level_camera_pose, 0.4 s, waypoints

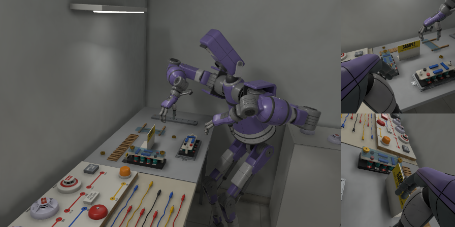R 19 603 1545, 0 100 -1, -72 0 -69, 68, tips 15 4 125, 23 87 126, 6 87 125, -10 40 66. L 258 520 1205, 10 91 41, 97 0 -25, 96, tips 15 12 123, 21 -106 124, 4 -106 125, -13 -107 122. Base. Camera 1582, 2 35 94, 100 -5 0
R505651636500600499428500431068t500500500i500500500m500500500r500500500 L565630551510591541597500475096t500500500i500500500m500500500r500500500 B500500500

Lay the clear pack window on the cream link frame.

R486655660501600500459500409069i501500500 L565630551511591541597500475096
